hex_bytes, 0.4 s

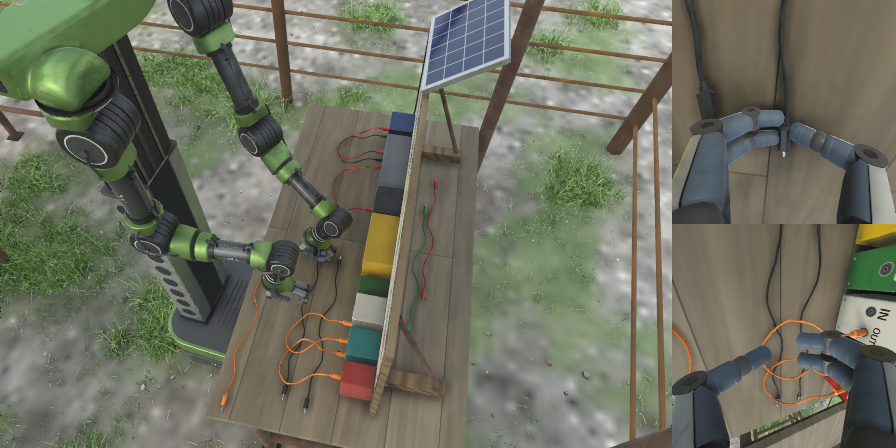R -117 1303 601, 35 93 -7, 93 -36 -8, 24, tips 0 -21 129, 12 20 131, -12 20 130. L -52 1410 811, 4 100 0, -99 4 16, 5, tips 0 13 126, 12 -8 129, -12 -11 130. Base. Camera 2248, 0 83 56, 100 0 0

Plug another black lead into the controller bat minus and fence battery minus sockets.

800800800800800800CE58008008008008008008008008008017F06AD800800800FFF80081680E8007ED80D8007F1805800800800
